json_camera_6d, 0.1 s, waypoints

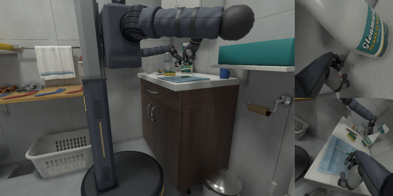R 232 -186 847, 3 96 26, -16 -25 95, 14, tips 17 26 106, 17 67 108, 6 43 74, -10 40 66, -21 39 59. L 323 -309 1460, 1 77 64, -99 11 -12, 13, tips 17 -27 106, 18 -66 108, 6 -44 74, -10 -40 66, -21 -39 60. Base. Camera 1000, -3 -97 -26
{"right": {"position": [0.232, -0.186, 0.847], "rotation": [-0.986, 0.071, -0.149, -0.163, -0.254, 0.953], "gripper": 0.014, "thumb": [0.017, 0.026, 0.106], "index": [0.017, 0.067, 0.108], "middle": [0.006, 0.043, 0.074], "ring": [-0.010, 0.040, 0.066], "little": [-0.021, 0.039, 0.059]}, "left": {"position": [0.323, -0.309, 1.460], "rotation": [0.163, 0.625, -0.763, -0.987, 0.111, -0.119], "gripper": 0.013, "thumb": [0.017, -0.027, 0.106], "index": [0.018, -0.066, 0.108], "middle": [0.006, -0.044, 0.074], "ring": [-0.010, -0.040, 0.066], "little": [-0.021, -0.039, 0.060]}, "base": [0.000, 0.000, 0.000]}

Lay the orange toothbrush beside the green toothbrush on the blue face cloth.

{"right": {"position": [0.232, -0.186, 0.848], "rotation": [-0.986, 0.070, -0.150, -0.163, -0.254, 0.953], "gripper": 0.014, "thumb": [0.017, 0.026, 0.106], "index": [0.017, 0.068, 0.108], "middle": [0.006, 0.044, 0.074], "ring": [-0.010, 0.040, 0.066], "little": [-0.021, 0.040, 0.060]}, "left": {"position": [0.329, -0.302, 1.468], "rotation": [0.163, 0.629, -0.761, -0.987, 0.114, -0.117], "gripper": 0.013, "thumb": [0.017, -0.027, 0.106], "index": [0.018, -0.067, 0.108], "middle": [0.006, -0.044, 0.075], "ring": [-0.011, -0.040, 0.066], "little": [-0.021, -0.039, 0.060]}, "base": [0.000, 0.000, 0.000]}
